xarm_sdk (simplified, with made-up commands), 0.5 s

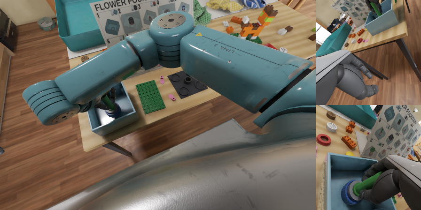R 422 53 81, 0 0 -100, 74 -68 0, 15, tips 12 30 124, 24 61 125, 6 60 125. L 381 419 82, 0 0 -100, -64 77 0, 10, tips 15 -29 124, 15 -64 126, 7 -43 74. Base. Camera 147 -26 490, 42 -19 -89, -41 -91 0
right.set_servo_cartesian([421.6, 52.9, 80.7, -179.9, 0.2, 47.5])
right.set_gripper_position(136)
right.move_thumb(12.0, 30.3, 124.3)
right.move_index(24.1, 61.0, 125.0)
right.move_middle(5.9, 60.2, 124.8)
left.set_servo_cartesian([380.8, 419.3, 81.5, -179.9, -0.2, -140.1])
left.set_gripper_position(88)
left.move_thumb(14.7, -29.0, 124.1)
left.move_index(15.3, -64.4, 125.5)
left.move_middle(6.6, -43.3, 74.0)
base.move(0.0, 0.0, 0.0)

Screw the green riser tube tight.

right.set_servo_cartesian([422.8, 53.3, 80.8, -179.9, 0.3, 40.6])
right.set_gripper_position(5)
right.move_thumb(22.3, 46.4, 119.4)
right.move_index(22.8, 54.9, 122.7)
right.move_middle(5.8, 54.0, 122.6)
left.set_servo_cartesian([380.9, 419.4, 81.5, -179.9, -0.2, -140.1])
left.set_gripper_position(93)
left.move_thumb(14.8, -28.9, 124.1)
left.move_index(15.8, -64.6, 125.6)
left.move_middle(6.6, -43.5, 73.6)
base.move(0.0, -0.1, 0.0)
